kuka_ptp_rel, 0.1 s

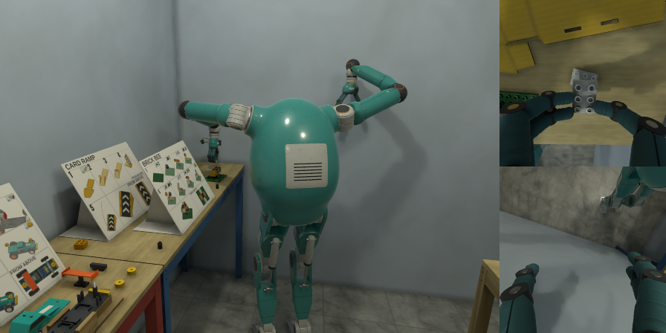R joints -53 108 98 107 -61 113 123, 294 -414 380, 0 1 -100, 0 100 1, 126, tips 0 -75 146, 12 74 147, -12 74 147. L joints 88 67 -87 88 -87 71 15, 520 308 55, 1 2 -100, 91 -41 0, 25, tips 0 23 130, 12 -19 131, -12 -19 131. Torso joints 466. Base. Camera -1527 498 568, 95 -19 -26, -19 -98 2

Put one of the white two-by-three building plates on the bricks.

L: PTP_REL {A1 -0.54, A2 3.44, A3 0.03, A4 5.84, A5 -0.92, A6 -0.45, A7 2.35}
L: GRIP(10.3)
